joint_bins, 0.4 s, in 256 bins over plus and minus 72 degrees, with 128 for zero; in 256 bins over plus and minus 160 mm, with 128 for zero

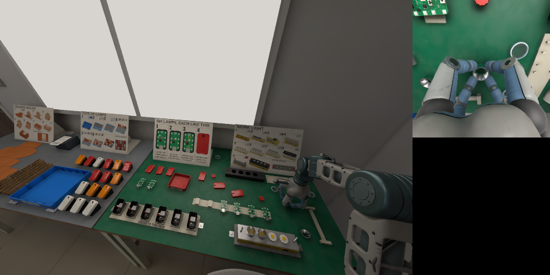R joints 77 -74 28 103 0 50 43, 492 -186 29, 0 0 -100, 69 -73 0, 31, tips 0 -25 157, 24 0 158, 0 25 158, -26 0 157. Torso joints 523. Base. Camera 27 176 712, 81 13 -57, 15 -99 0

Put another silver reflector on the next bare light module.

131 118 109 141 128 134 135 25 128 128 128 128 128 128 128 128 128 128 128 128 128 128 128 128
